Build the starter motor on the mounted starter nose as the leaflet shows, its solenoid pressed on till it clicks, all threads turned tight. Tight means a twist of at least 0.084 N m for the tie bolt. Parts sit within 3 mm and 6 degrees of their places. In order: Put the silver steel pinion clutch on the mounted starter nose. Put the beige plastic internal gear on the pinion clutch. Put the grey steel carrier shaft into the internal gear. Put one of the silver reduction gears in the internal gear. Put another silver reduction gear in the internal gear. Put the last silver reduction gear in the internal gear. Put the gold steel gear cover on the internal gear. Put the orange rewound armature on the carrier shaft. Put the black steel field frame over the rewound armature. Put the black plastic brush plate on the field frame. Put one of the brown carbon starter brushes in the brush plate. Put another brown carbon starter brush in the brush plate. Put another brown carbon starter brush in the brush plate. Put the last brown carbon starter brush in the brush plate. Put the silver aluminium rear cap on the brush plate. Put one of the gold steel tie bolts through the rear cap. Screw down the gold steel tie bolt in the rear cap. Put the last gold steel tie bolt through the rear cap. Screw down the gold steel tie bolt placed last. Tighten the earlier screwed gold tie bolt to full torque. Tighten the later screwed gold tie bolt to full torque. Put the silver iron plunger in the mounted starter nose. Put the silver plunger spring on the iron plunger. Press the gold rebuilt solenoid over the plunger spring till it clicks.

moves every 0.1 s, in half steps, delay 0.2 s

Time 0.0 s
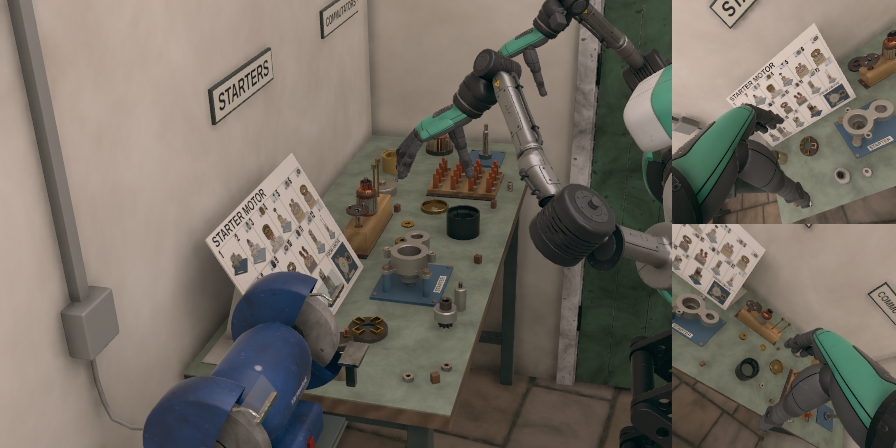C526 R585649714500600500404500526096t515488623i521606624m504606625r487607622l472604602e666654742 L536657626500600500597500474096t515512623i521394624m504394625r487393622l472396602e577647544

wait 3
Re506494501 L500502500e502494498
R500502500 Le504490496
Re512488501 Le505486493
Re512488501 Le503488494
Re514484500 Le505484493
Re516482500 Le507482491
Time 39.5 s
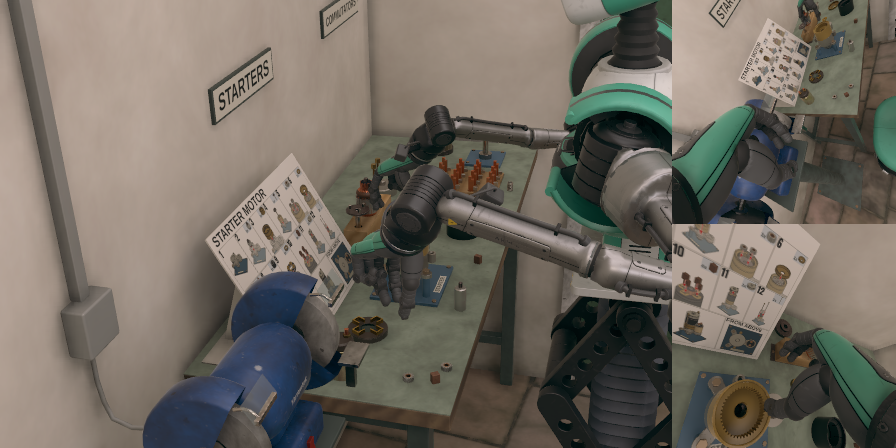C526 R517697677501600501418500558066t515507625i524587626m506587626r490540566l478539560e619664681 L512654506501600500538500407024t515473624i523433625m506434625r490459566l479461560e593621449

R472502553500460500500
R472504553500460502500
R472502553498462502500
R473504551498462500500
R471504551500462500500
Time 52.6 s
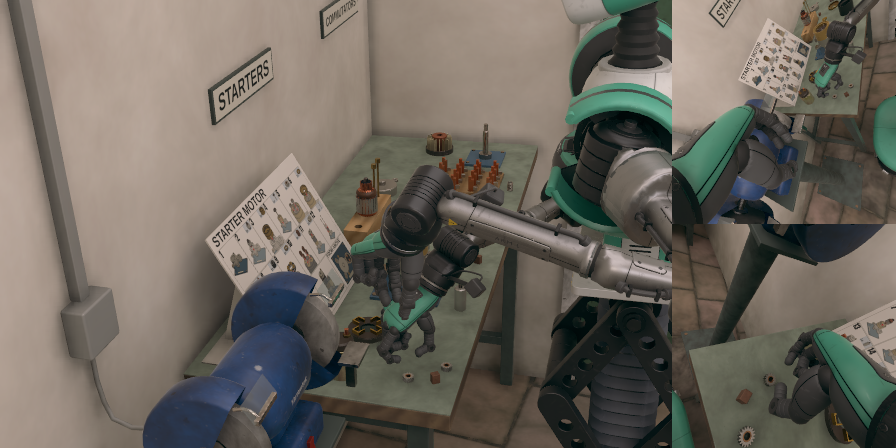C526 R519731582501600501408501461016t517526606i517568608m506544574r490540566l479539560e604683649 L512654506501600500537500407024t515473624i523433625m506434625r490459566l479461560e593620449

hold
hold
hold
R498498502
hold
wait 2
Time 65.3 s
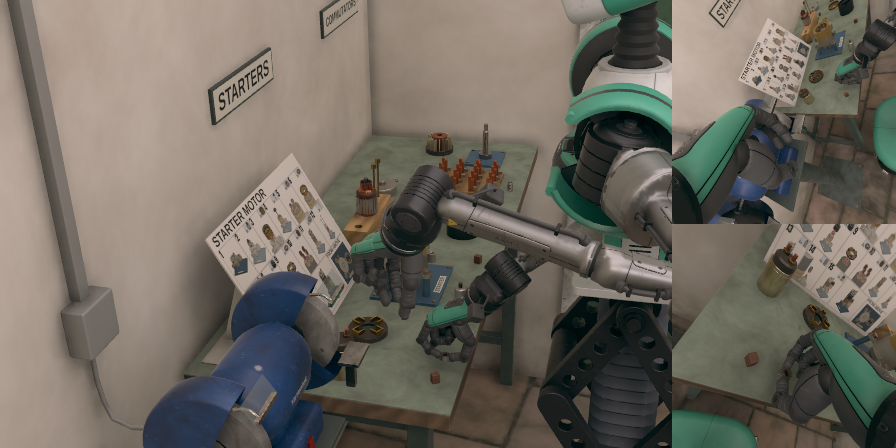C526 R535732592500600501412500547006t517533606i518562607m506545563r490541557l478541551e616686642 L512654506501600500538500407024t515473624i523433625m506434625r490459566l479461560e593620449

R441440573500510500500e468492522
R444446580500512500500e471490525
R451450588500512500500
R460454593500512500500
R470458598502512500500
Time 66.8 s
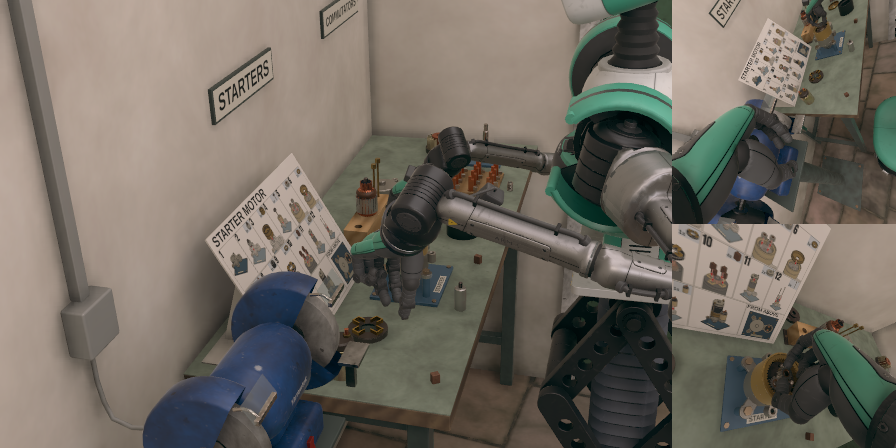C526 R527702662501600501431500572006t517533606i518562607m506545563r490542556l478542551e623674671 L512654506501600500538500407024t515473624i523433625m506434625r490459566l479461560e593620449

R505516508
hold
R500500500
hold
R500500500
R500510500
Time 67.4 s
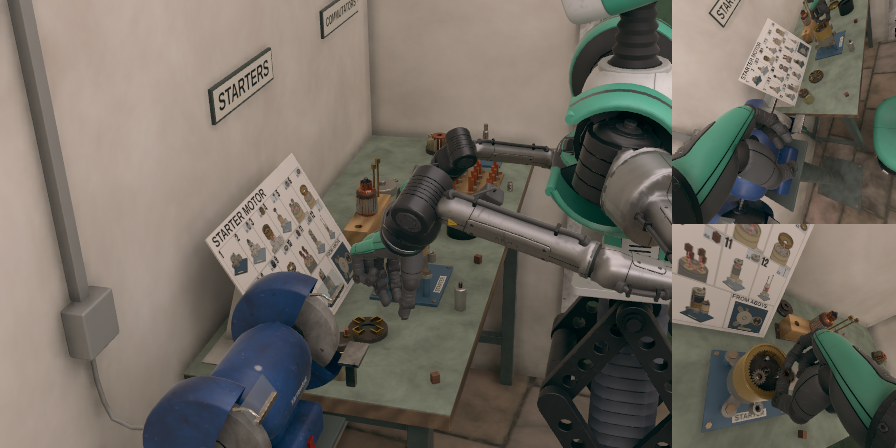C526 R529705666501600501432500573006t517533606i518562607m506545563r490542556l478542551e627673671 L512654506501600500538500407024t515473624i523433625m506434625r490459566l479461560e593620449

R500518500
R500514500
R502506500
hold
hold
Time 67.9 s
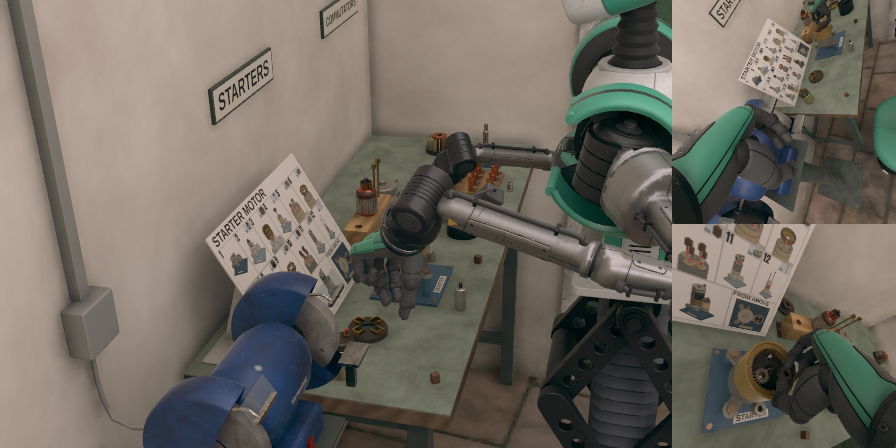C526 R529707666500600501431499573006t517533606i518562607m506545563r490542556l478542551e627673671 L512654506501600500538500407024t515473624i523433625m506434625r490459566l479461560e593620449

Rt501504498i501496498r500501500
Rt500501499i500499499
Rt500499500i500501500r500499500
Rt500499500r500499500
Rt500498500i500502500
Rt500497500i500502500
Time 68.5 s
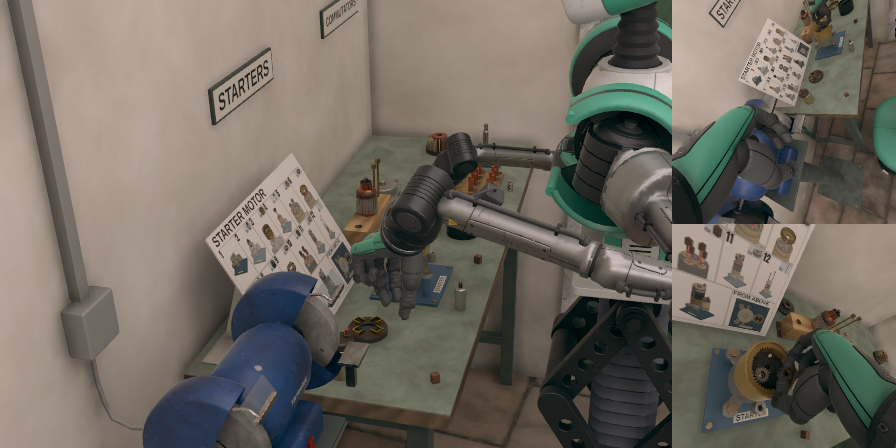C526 R529707665500600501431499573007t517532606i518562607m506545563r490542556l478542551e628673671 L512654506501600500538500407024t515473624i523433625m506434625r490459566l479461560e593620449

Ri500502500
Rt500497501i500502500
R500502500i499502500
Ri499501500
hold
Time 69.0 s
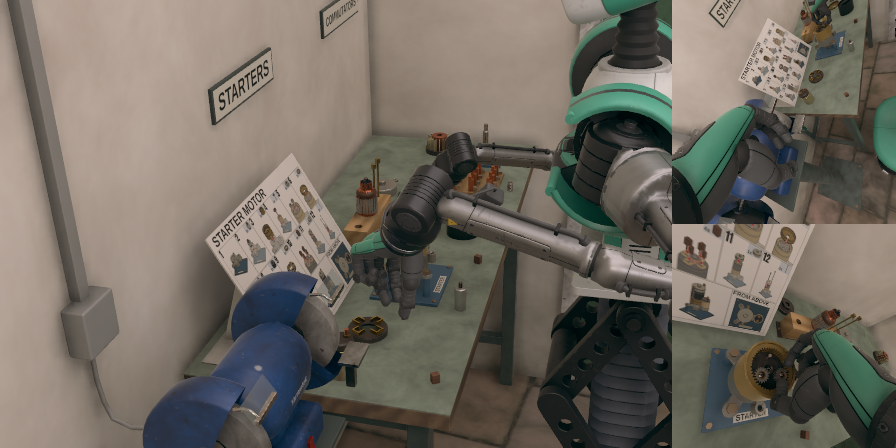C526 R529707666501600501432500573011t517530606i517566607m506545563r490542556l478542551e627673671 L512654506501600500538500407024t515473624i523433625m506434625r490459566l479461560e593620449

Rt499497501i500499500
hold
R500498500t499494501i500502500m500500501r500500501l500500501
R502480500t499493501m500499505r500499502l501497503
R502462502t500494501i500503500m500498507r500499506l501498505e493492513
R508458517500496500500t501499500m500498508r500499505l500499503
R518466536500492500500t501502500m500500506l500500506
R533482561500486500500m500501504r500500502
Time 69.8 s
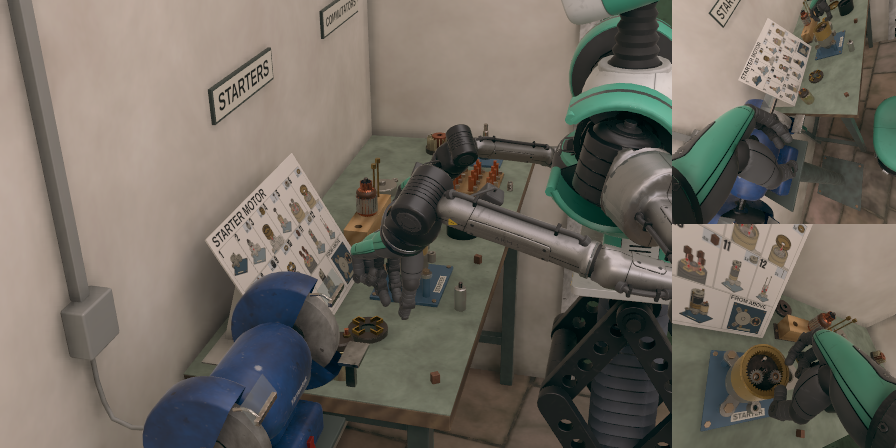C526 R530701667501600501431500572018t517523607i517568607m506543570r490540561l479540555e627671673 L512654506501600500538500407024t515473624i523433625m506434625r490459566l479461560e593621449

R545498582500480500500r500500502
R550508593500476500500r500500502
R550512595500476500500m500500501r500500502
R548516595500478500500r500500502
R548520593500478500500
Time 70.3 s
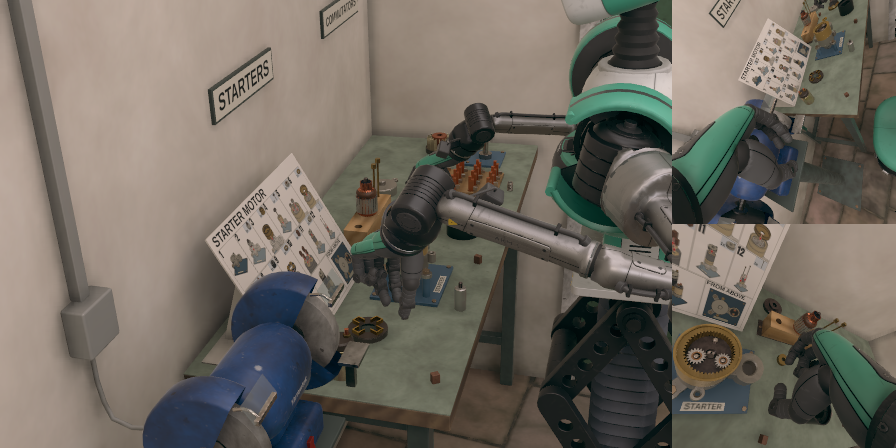C526 R541701688501600501419500559016t517525607i517568607m506544574r490540564l479539559e646656681 L512654507501600500537500407024t515473624i523433625m506434625r490459566l479461560e593621449

R548524593500478500500
R548526593500478500500
R548528593500478500500
R550530593500478500500
R548534591500478500500
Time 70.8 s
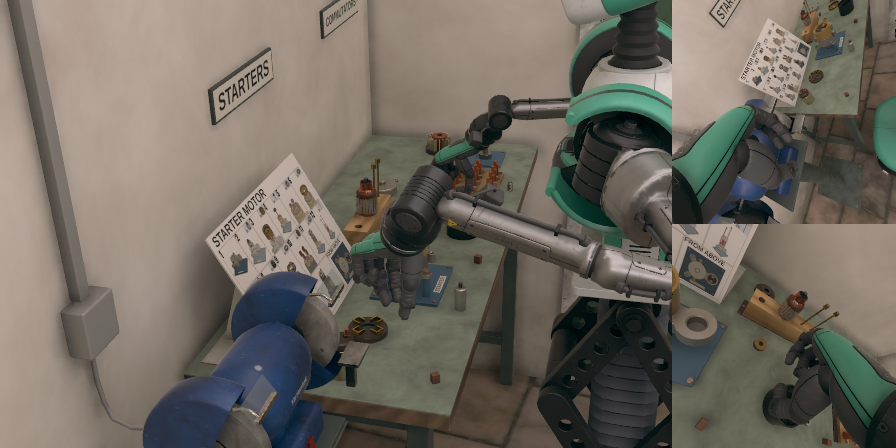C526 R554707712501600499409501541016t517525607i517568607m506544574r490540565l479539559e656647681 L512654506501600500538500407024t515473624i523433625m506434625r490459566l479461560e593621449

R548538589502478500500
R546542588502478500500
R545546584500478500500
R540554576500480500500
R535560567502484500500
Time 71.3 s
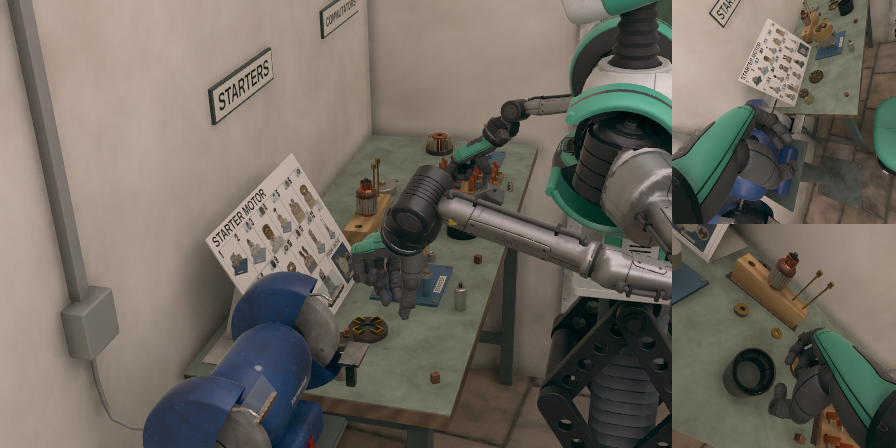C526 R566718736501600499402501522016t517525607i517568607m506544574r490540565l479539559e653645684 L512654506501600500538500407024t515473624i523433625m506434625r490459566l479461560e593621449

R523556542502490500500
R510546517500494500500
R502526504
R500508500502500500500
hold
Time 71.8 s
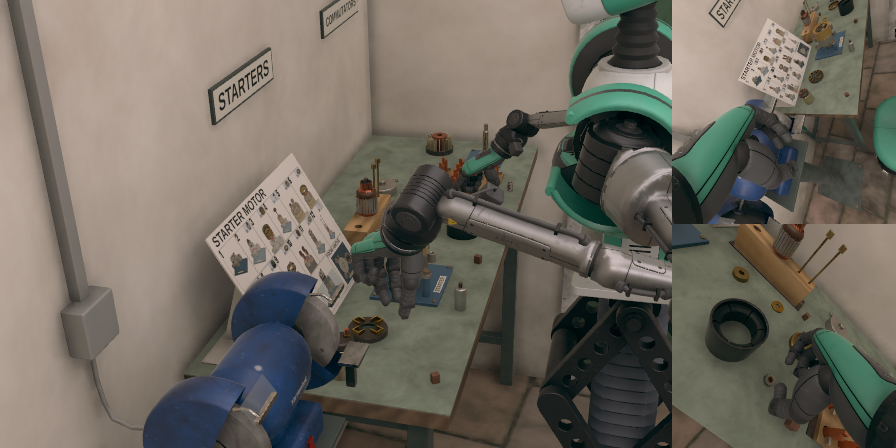C526 R571730745500600499401501513016t517525607i517568607m506544574r490540565l479539559e644652685 L512654507501600500538500407024t515473624i523433625m506434625r490459566l479461560e593621449

hold
R502514500
R502530500
R500540500
R498540502
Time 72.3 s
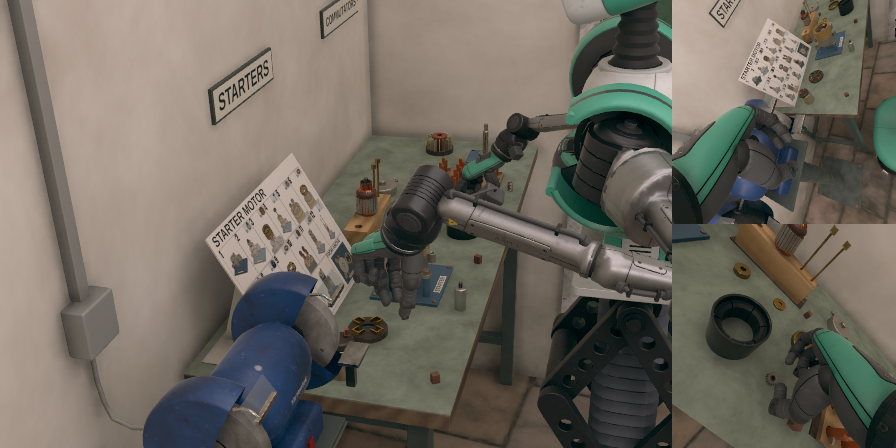C526 R572733745501600499401501513016t517525607i517568607m506544574r490540565l479539559e643654684 L512654506501600500538500407024t515473624i523433625m506434625r490459566l479461560e593621449

R500532500
R500520500
hold
hold
hold
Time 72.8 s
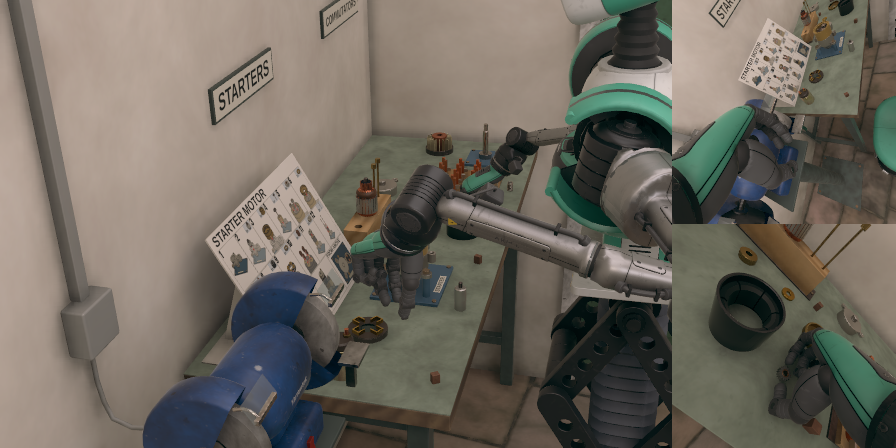C526 R571741745501600499401501513016t517525607i517568607m506544574r490540565l479539559e638658683 L512654506501600500538500407024t515473624i523433625m506434625r490459566l479461560e593621449

R500500500t500506500i500495501
Rt500511500i501489501
Rt500502499i500499499
R500500502t500503498i500498498m500500497r500500498l500500498
R500502502t501504497i501497497r500500497
Rm500500497l501500497
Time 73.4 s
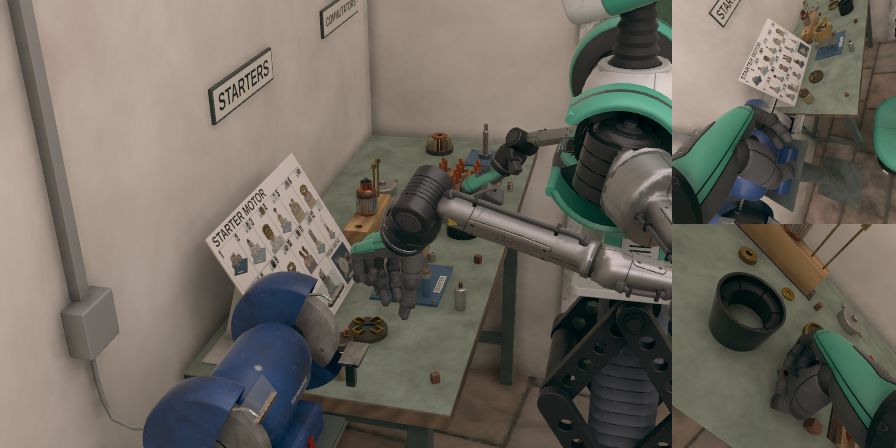C526 R571740745501600500401501513008t517530606i518564608m506544574r490540565l479539559e638658683 L512654506501600500538500407024t515473624i523433625m506434625r490459566l479461560e593621449

Rt501504499i501495499m500500497r500500497
Rt500504499m500500497r500500497l501501498
Rm500500497l500500498
Rt501505498i501495498m500500497r499500497l500500498
Rm500500497l500500498
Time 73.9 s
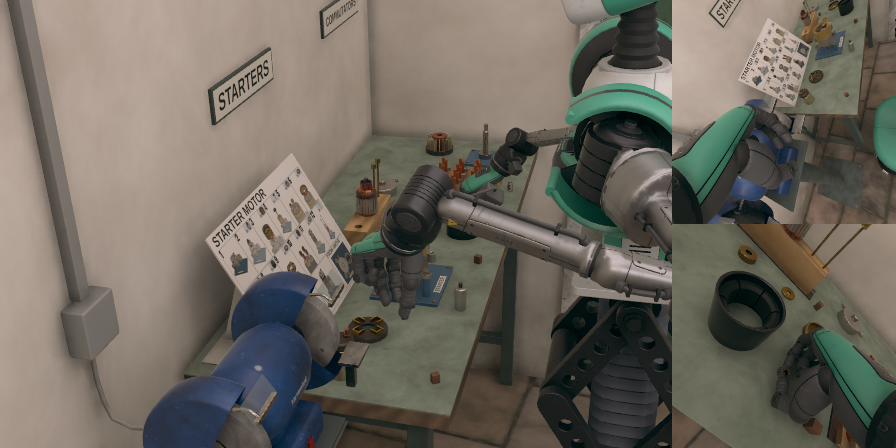C526 R571741746501600500401501513006t517532606i518562607m506544569r491540561l479540555e638658683 L512654506501600500538500407024t515473624i523433625m506434625r490459566l479461560e593621449

R500500500t501505498m500500497r500501497l500501498
hold
R500496500i500494498m500501497r500501498l500501498
R500476500
R500452500
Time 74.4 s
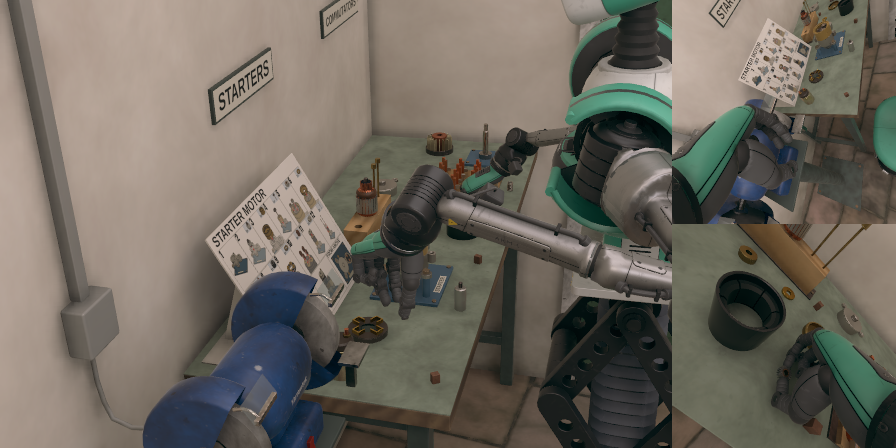C526 R571740746501600500401501513006t517533606i519562607m507544565r490541557l479541553e638658683 L512654506501600500538500407024t515473624i523433625m506434625r490459566l479461560e593621449

R498430496500498500500t501506498r500502499l500501499e538456514
R493418489500496500500
R478418466500486500500
R466428443498478500500
R456440428498472500500
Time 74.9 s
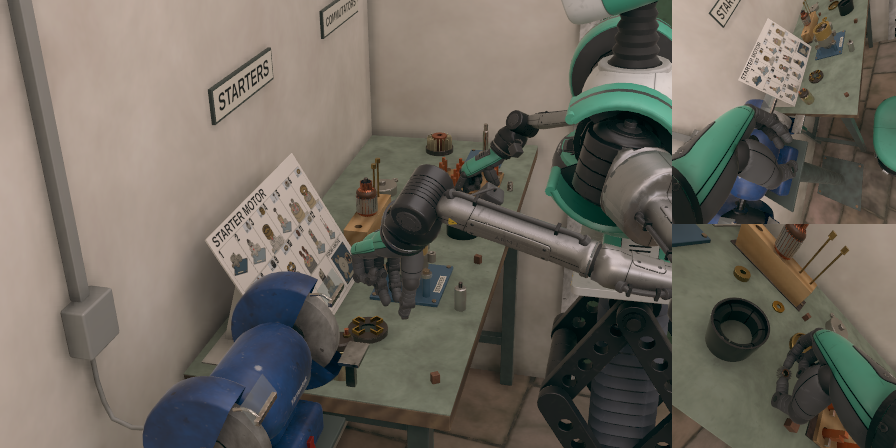C526 R570725744501600500401501511006t517532606i518562607m507545563r490543556l478542551e648648686 L512654506501600500537500407024t515473624i523433625m506434625r490459566l479461560e593620449

R451450421498468500500
R447460417500466500500e497482510
R447466415500464500500e488482515
R446470413498464500500e482484516
R444472411498464500500e478486516
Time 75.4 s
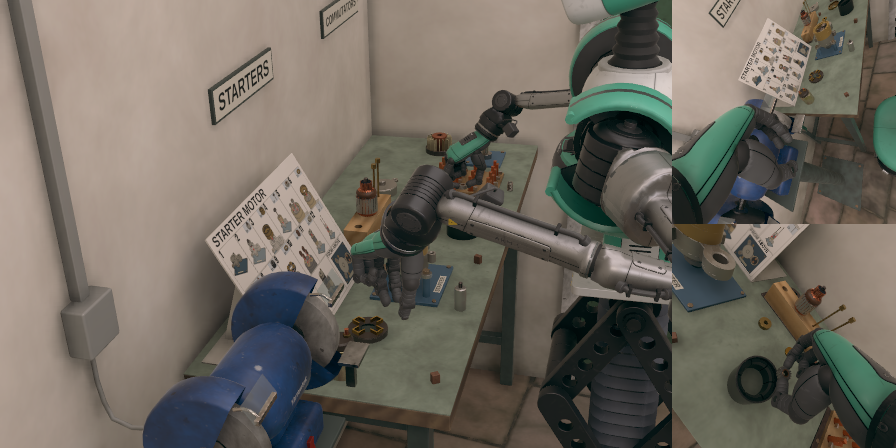C526 R558711724501600501401501483006t517532606i518562607m507545563r490543556l478542551e649642688 L512654506501600500538500407024t515473624i523433625m506434625r490459566l479461560e593620449

R444474411498464500500e468482522
R444476411498464500500
R444478411498464502500
R444482411498464502500
R444484411500464502500
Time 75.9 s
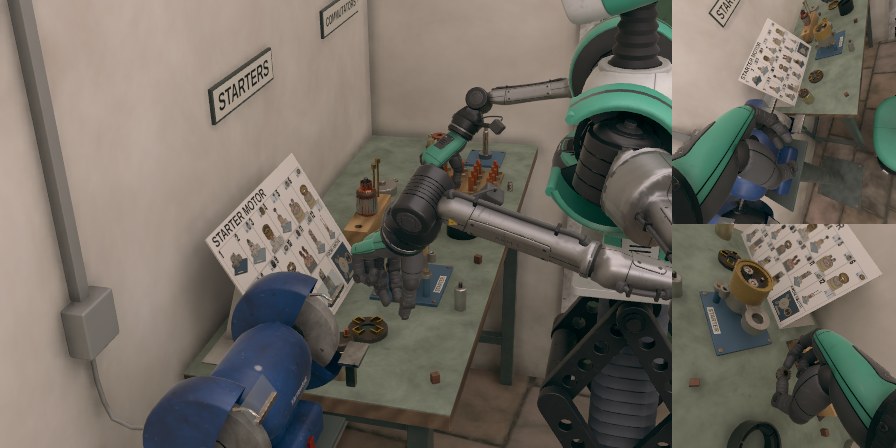C526 R543704701501600500412501452006t517532606i518562607m507545563r490543556l478542551e640638693 L512654506501600500538500407024t515473624i523433625m506434625r490459566l479461560e593621449

R444486411500464500500
R442488410498464500500
R442492410498464500500
R449498417500468502500
R456506430500474502500
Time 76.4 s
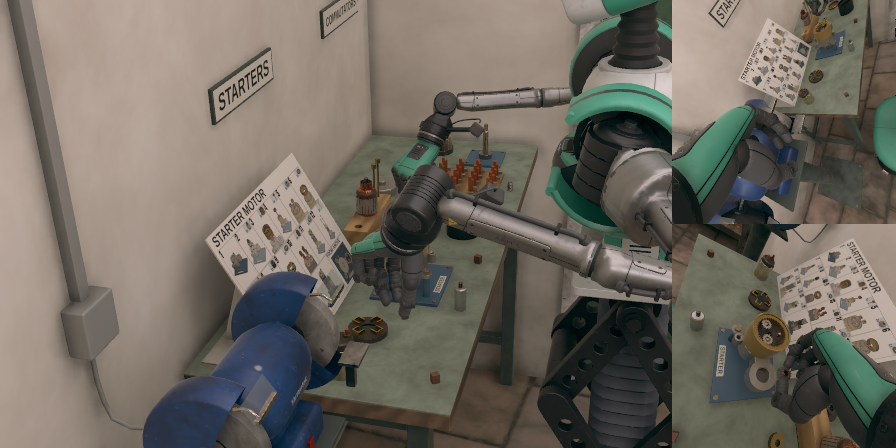C526 R529701677501600500433501426006t517532606i518562607m507545563r490543556l478542551e622650691 L512654506500600500537500407024t515473624i523433625m506434625r490459566l479461560e593621449

R473516457498482500500
R488522479
R497516494500498500500
R500506500500500502500
hold
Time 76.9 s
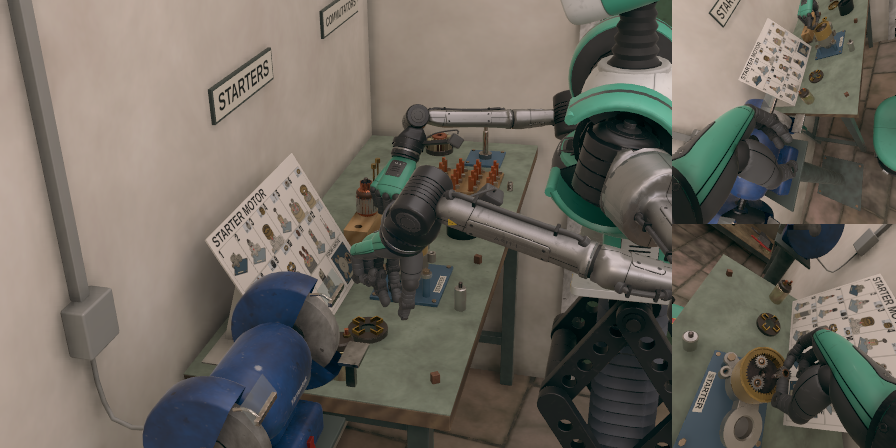C526 R521704664501600500447501415006t517532606i518562607m507545563r490543556l478542551e613657687 L512654506501600500537500407024t515473624i523433625m506434625r490459566l479461560e593621449

hold
R500508500
R500518498
R500516498
hold
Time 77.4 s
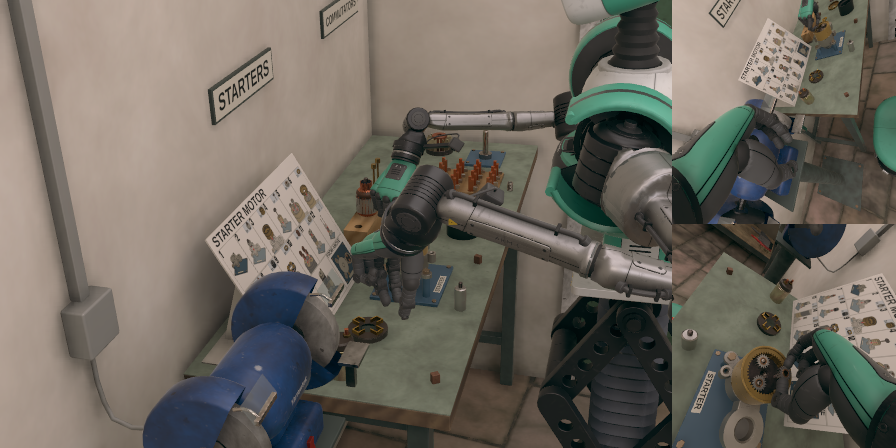C526 R521706664501600500447500415006t517532606i518562607m507545563r490543556l478542551e613657687 L512654506501600500538500407024t515473624i523433625m506434625r490459566l479461560e593621449

R500500502502500502500
hold
hold
Rt501504498i501496498
Rt500501499i500499499
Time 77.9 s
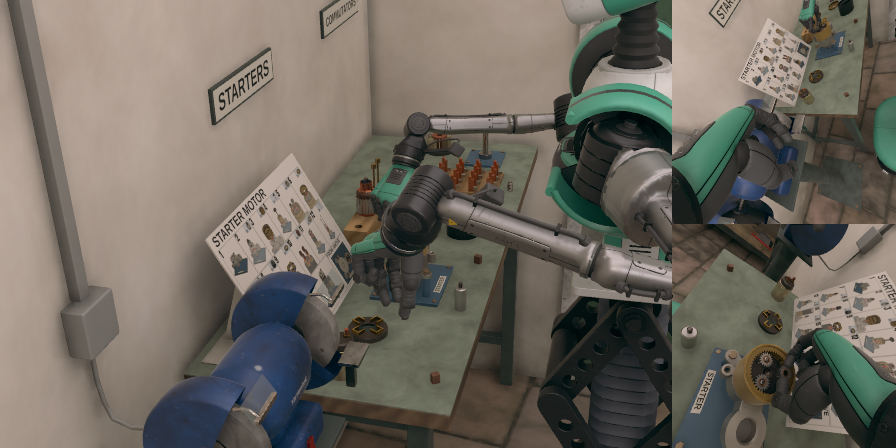C526 R521707664500600501447500415006t517533606i518562607m507545563r490543556l478542551e614657687 L512654506501600500538500407024t515473624i523433625m506434625r490459566l479461560e593621449

Rt500499500i500501500
Rt500499500i500501500
Rt500498500i500502500
Rt500497500i500502500
hold
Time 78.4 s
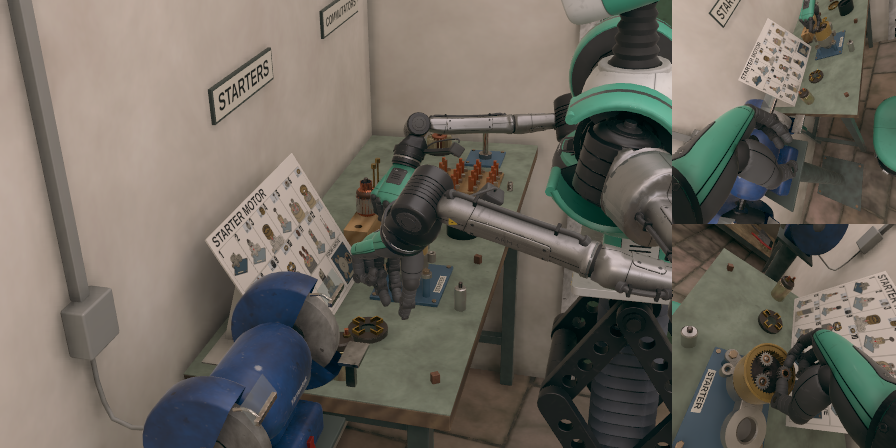C526 R521707664500600501447500415008t518531606i518563607m507545563r490543556l478542551e614657687 L512654506501600500537500407024t515473624i523433625m506434625r490459566l479461560e593621449

Ri500502500
Ri499502501
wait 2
R500488500
R500478500
R500472500m500499503r500499502l500499502
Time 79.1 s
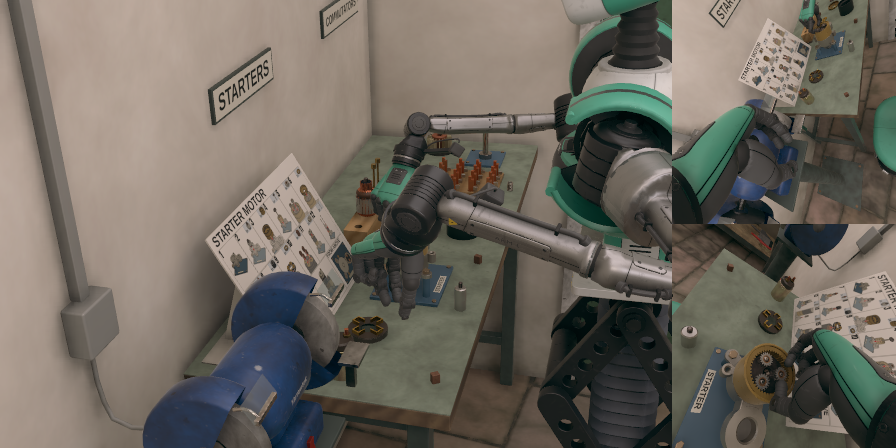C526 R521707664500600501447500415012t518528606i517565607m507545563r490543556l478542551e614657687 L512654506501600500537500407024t515473624i523433625m506434625r490459566l479461560e593621449

R500474500m500499507r500499504l500499503
R500482500m500498507r500497505l501498506
Rm500500506r500499506l500499503
Rm500500505
Rr500500504l500500502
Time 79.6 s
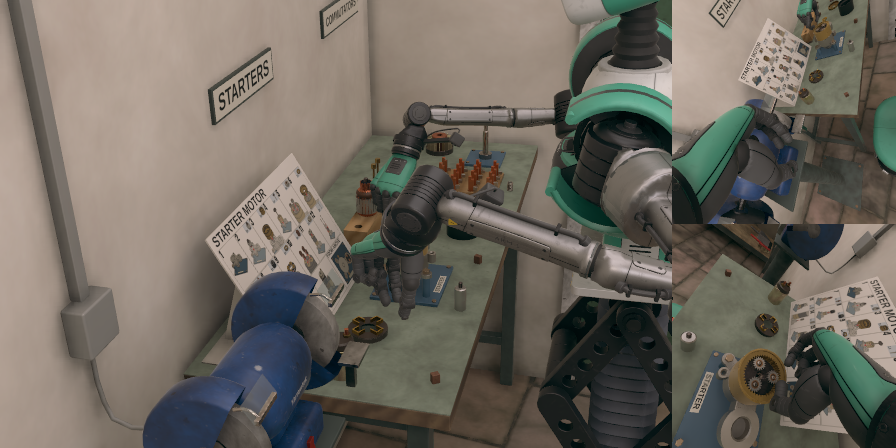C526 R521701664500600501447501415011t518528606i517566608m507543570r490541560l478540555e614656688 L512654506501600500538500407024t515473624i523433625m506434625r490459566l479461560e593621449

Rr500500501
Rt500497504i500504506m499500505
Rt500487514i500516515m499504523
Rt500472518i502530517m498527544r500500501l501499501
Rt499465512i506530510m500552545r500500502
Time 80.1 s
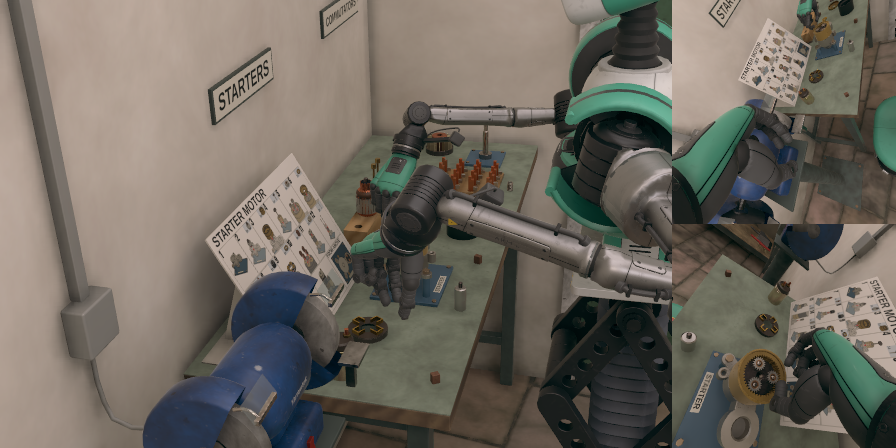C526 R521702664500600501447501415014t518527608i517569612m506543576r490541564l478540558e614656688 L512654506501600500538500407024t515473624i523433625m506434625r490459566l479461560e593621449

Rt499472503i506522501m499557528
Rt498485499i505511498m502539508l500500501
Ri502505499m501518500
hold
hold
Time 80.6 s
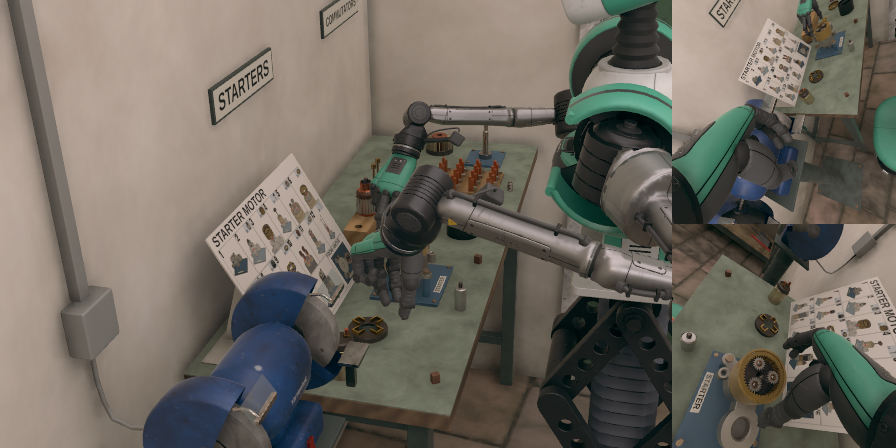C526 R521702664500600501447501415096t516488623i523605624m505603626r491540566l479539559e614656688 L512654506501600500538500407024t515473624i523433625m506434625r490459566l479461560e593621449

hold
R503476508500504500500t499506501i500498501m501498500
R506456519500510500500t499509501i500493501m501492500
R510452541500522500500t500508501i500490501m500490500
R516462559500532498500t500505500i500494500m500495500
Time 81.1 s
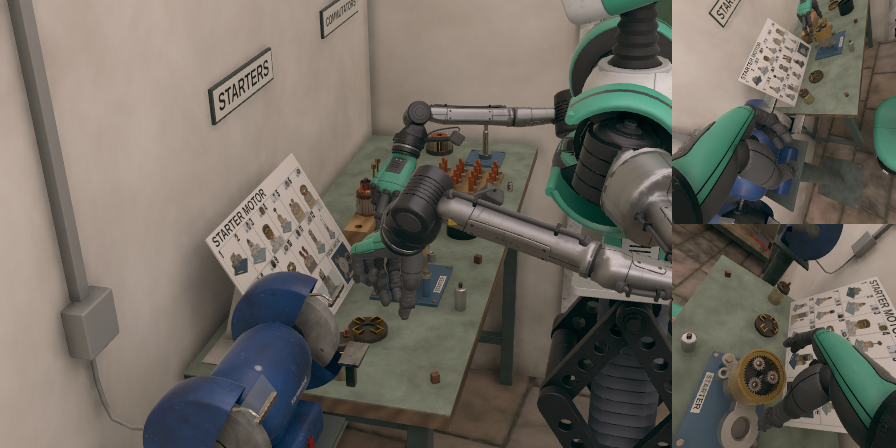C526 R521698665500600501445501416096t515491624i524605625m506605625r491541566l479539559e615654689 L512654506501600500538500407024t515473624i523433625m506434625r490459566l479461560e593621449

R519474566498536500500t500501500m499500500
R519484568498538500500t500510501i500497501m500496500r500500499
R519494568500538500500t500501500i500499500m500497500r499500500
R517498569502538500500i500499500
R517502569500538500500r500500501
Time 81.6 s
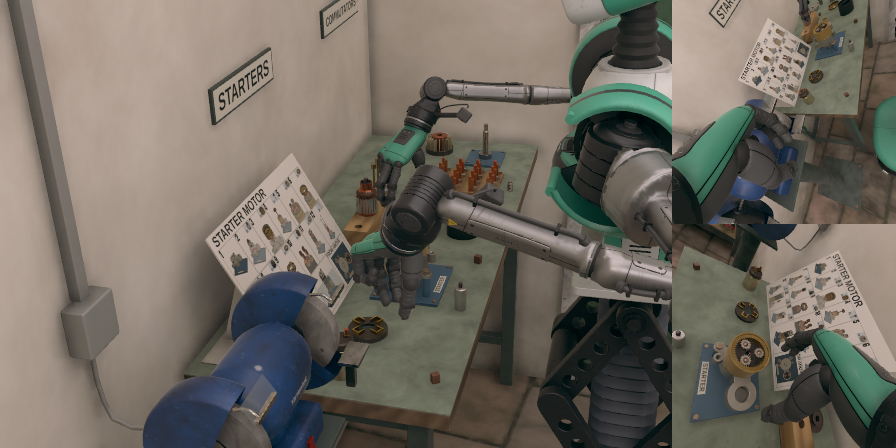C526 R525691681500600500423500437080t515501625i524595626m506596625r490541566l479539559e626645694 L512654506501600500537500407024t515473624i523433625m506434625r490459566l479461560e593621449

R519504568500538500500
R519508568500538498500t500499500
R519512568502538498500
R519514568502538500500
R519514568500536500500e518476502
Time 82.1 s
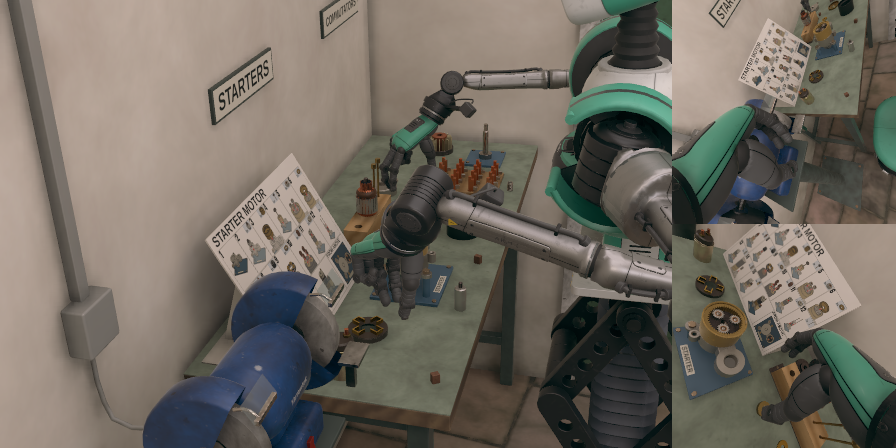C526 R530692699501600500405501467082t515499624i524595625m506595625r490540566l479539559e634637695 L512654506501600500538500407024t515473624i523433625m506434625r490459566l479461560e593621449

R519516568500536500500
R517518569502538500500
R519522568500538500500
R519522568500538500500
R519524568500538500500
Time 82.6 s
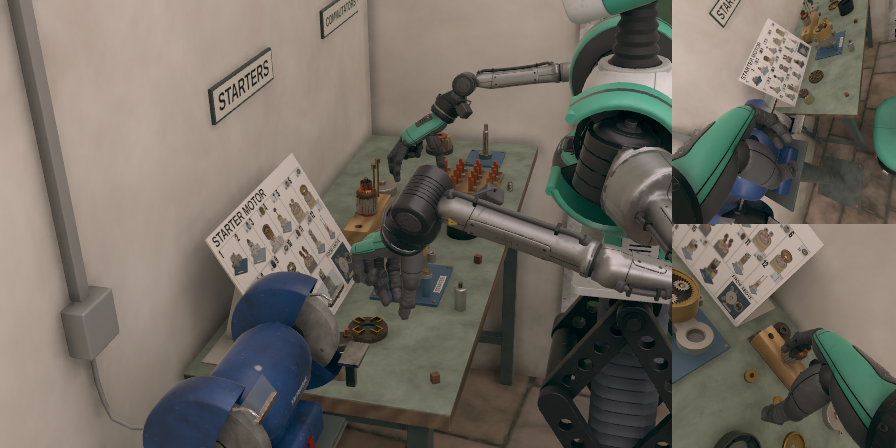C526 R535697717501600500400501501082t515498624i524595625m506595625r490540566l479539559e638634695 L512654506501600500537500407024t515473624i523433625m506434625r490459566l479461560e593620449

R519526568502538500500
R517528569502538500500
R517532569500538500500
R519536568500538500500
R519538568500538498500
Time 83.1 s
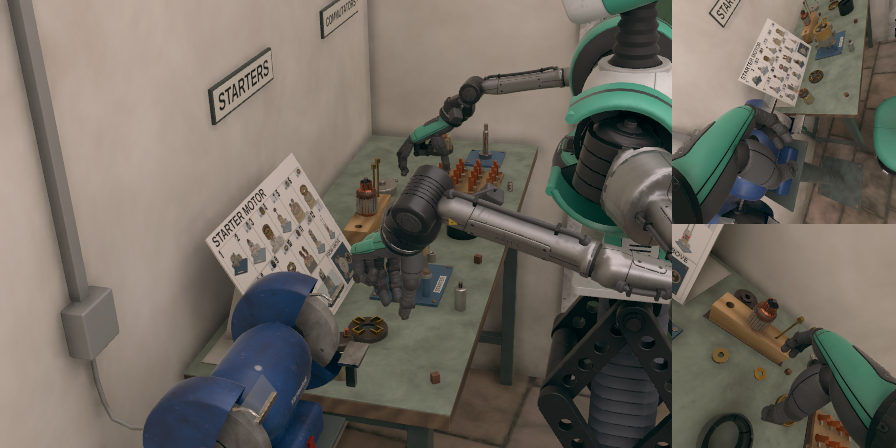C526 R540703736501600500407501536082t515498624i524595625m506595625r490540566l479539559e637636695 L512654506501600500538500407024t515473624i523433625m506434625r490459566l479461560e593620449

R519544568502538498500
R517550567502536500500
R517564563502534500500
R516572555502530500500
R510568533502520500500
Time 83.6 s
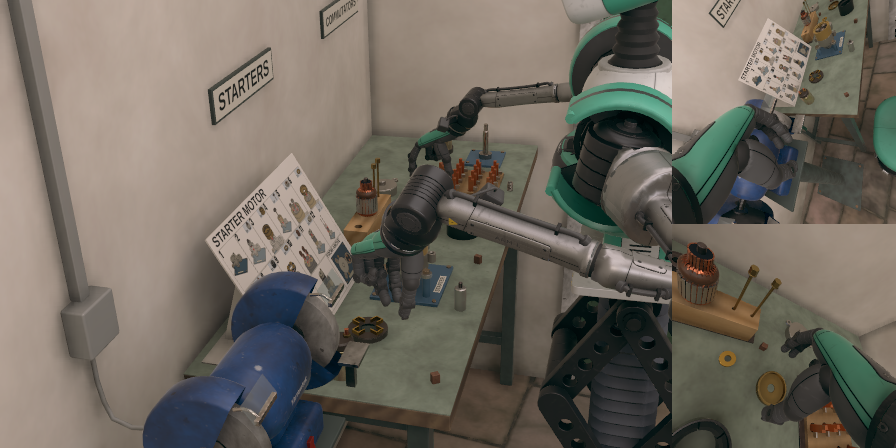C526 R545715754501600499424501565082t515498624i524595625m506595625r490541566l479539559e630647692 L512654506500600500538500407024t515473624i523433625m506434625r490459566l479461560e593620449

R503552514
R500528502502502500500
hold
hold
hold
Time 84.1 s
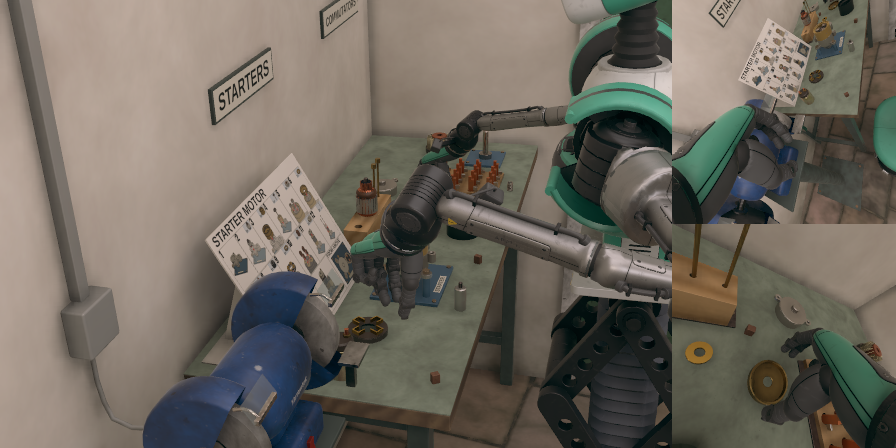C526 R547728760501600500433501574082t515499624i524595625m506595625r490541566l479539559e624653689 L512654506501600500538500407024t515473624i523433625m506434625r490459566l479461560e593620449

R500520502
R500538502
R500538498
R500524498500500500500
R502514500
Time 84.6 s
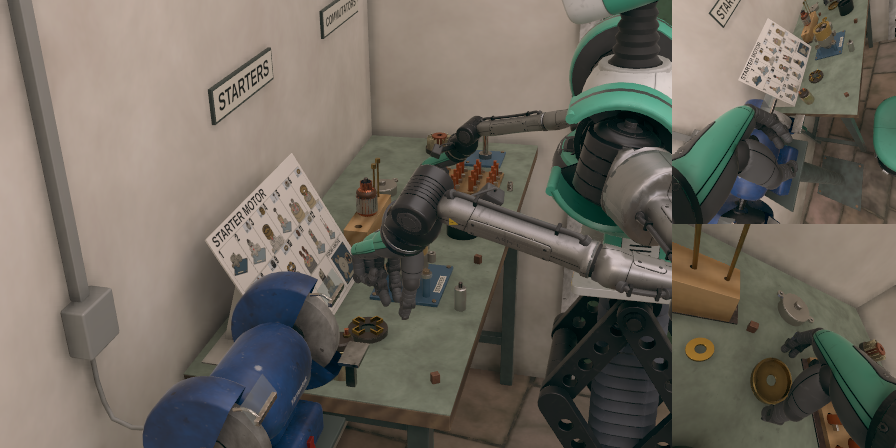C526 R547733760501600500433501574082t515499624i524595625m506595625r490541566l479539559e621656688 L512654506501600500538500407024t515473624i523433625m506434625r490459566l479461560e593620449

hold
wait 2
Rt500503500i500498500m500497500
Rt500509500i500492500m500492500
Rt500512500i500488500m500488500
Rt500504500i500499500m500497500
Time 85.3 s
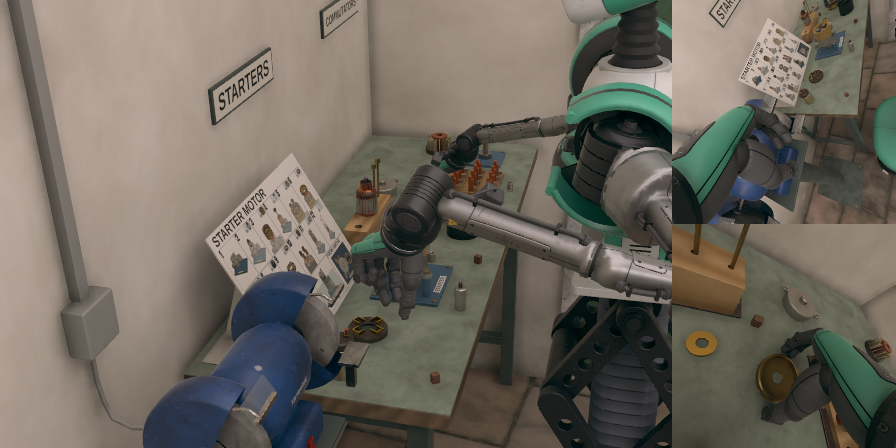C526 R547736760501600500433501574079t515500624i524594625m506594625r490541566l479539559e620657687 L512654506501600500538500407024t515473624i523433625m506434625r490459566l479461560e593620449

Rt500504500i500499500m500499500r500500499
Rt500510500i500497500m500497499r500500497l500500498
Rt501515500i500493500m500494499l501500497
Rt501513500m500493499r500500497
Rt501514499i499492500m500491499r500500497l501501497
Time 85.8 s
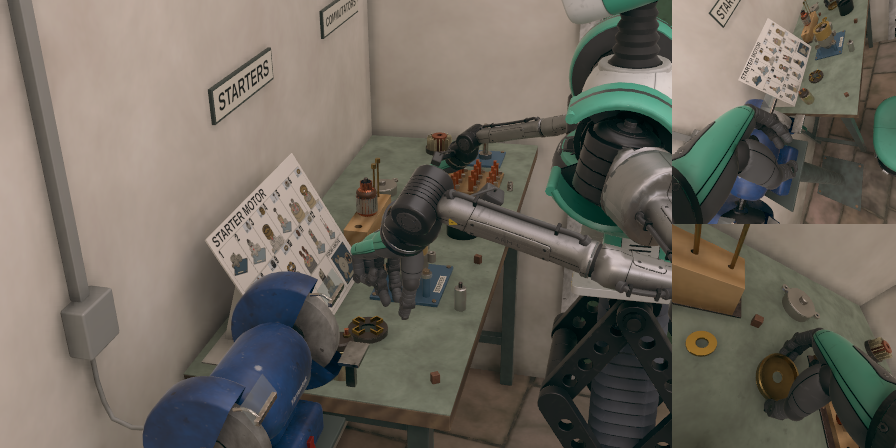C526 R548736760501600500433501574065t515508625i524588625m506588625r490540564l479539557e620657687 L512654506501600500537500407024t515473624i523433625m506434625r490459566l479461560e593620449

hold
Rr500500497l500500498
R500494500t500514499r500500497l500500498
R500474498
R497448492r500501497l500501498
R493428469500502500500
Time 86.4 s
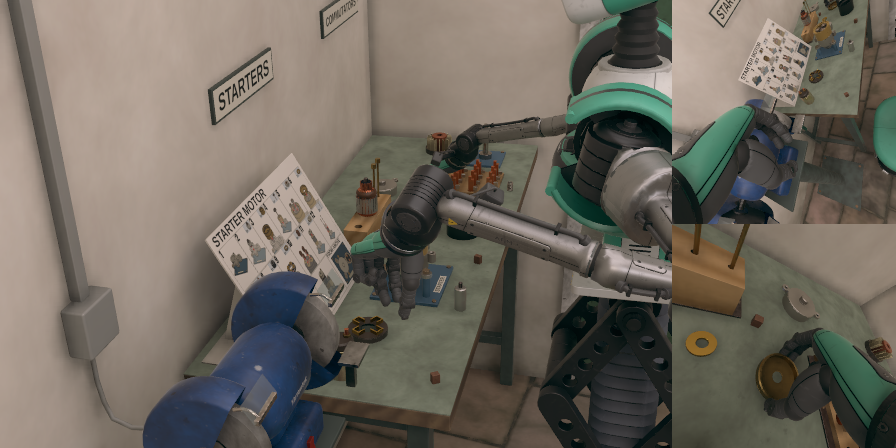C526 R547735760501600500433501574064t515508624i523587625m506587625r491540559l479540554e621656688 L512654506501600500538500407024t515473624i523433625m506434625r490459566l479461560e593620449

R488420441
R483426417498504500500r499501499l500501499e558454516
R480436406498506500500
R477446398
R477452396498504500500r500501499l500500499
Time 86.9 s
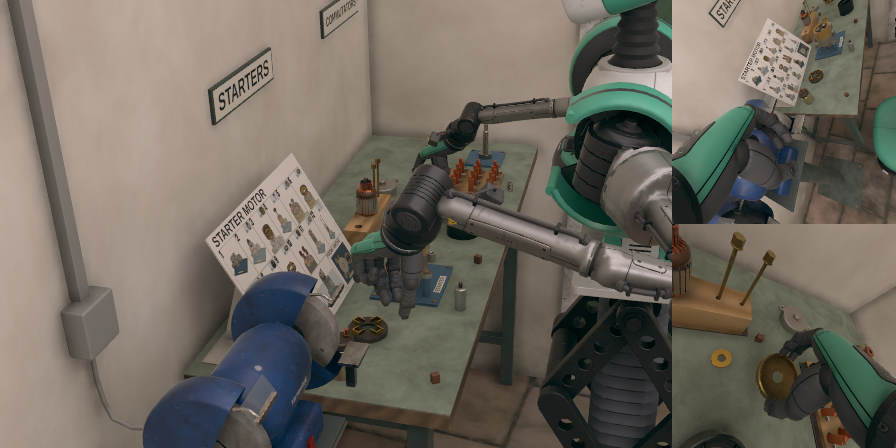C526 R544717747501600500435500576064t515508624i523587625m506587625r490542557l478541552e635646692 L512654506501600500537500407024t515473624i523433625m506434625r490459566l479461560e593621449

R477458396498506498500
R477462396498506498500
R476464392498506500500
R476468390500506500500
R474470392500504500500
